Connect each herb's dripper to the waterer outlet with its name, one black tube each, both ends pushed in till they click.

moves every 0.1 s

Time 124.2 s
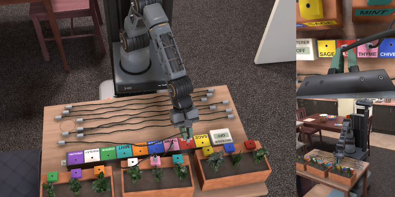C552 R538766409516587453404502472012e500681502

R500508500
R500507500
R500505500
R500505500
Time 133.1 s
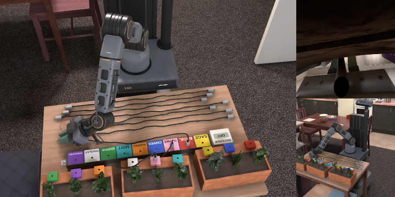C552 R419777414416554493509500400012e475695480

R503495500
R506488500
R511477501499501499500
R515472502499501498500
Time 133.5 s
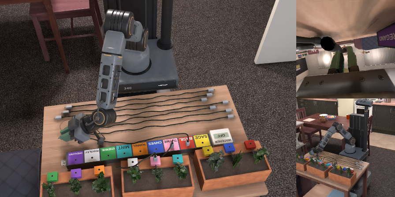C552 R421773414417555493509500400012e476692483

R522466502499502496500
R528463502498503494500
R535461502496505491500
R540462503495507489500
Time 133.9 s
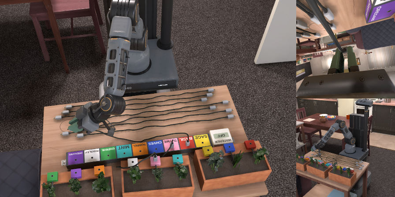C552 R434756415422563494503495400012e481686491

R544465503494507487500
R546468503494507486500
R548471503494508486500
R549474503494508486500
